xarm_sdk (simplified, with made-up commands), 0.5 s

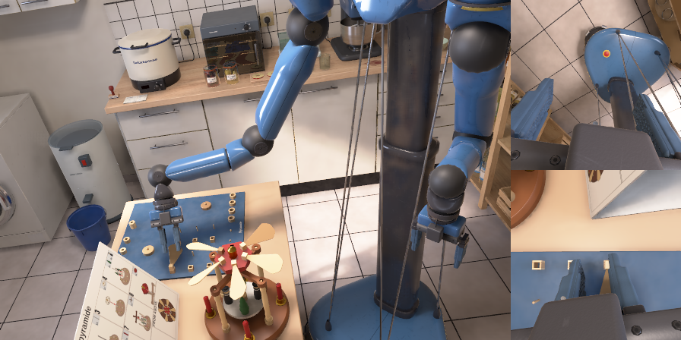R 558 -432 103, 40 41 -82, 77 -64 6, 30. L 220 235 175, 0 0 -100, 0 -100 0, 94. Base. Camera 1005 470 1008, -56 -60 -57, -65 75 -14
right.set_servo_cartesian([558.3, -432.3, 102.8, 175.8, -34.6, 52.7])
right.set_gripper_position(269)
left.set_servo_cartesian([220.2, 235.2, 175.0, 179.9, -0.2, 0.2])
left.set_gripper_position(850)
base.move(0.0, 0.0, 0.0)

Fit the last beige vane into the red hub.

right.set_servo_cartesian([559.3, -453.0, 74.0, 179.9, -39.7, 39.4])
left.set_servo_cartesian([220.1, 235.2, 175.0, 179.9, -0.2, 0.2])
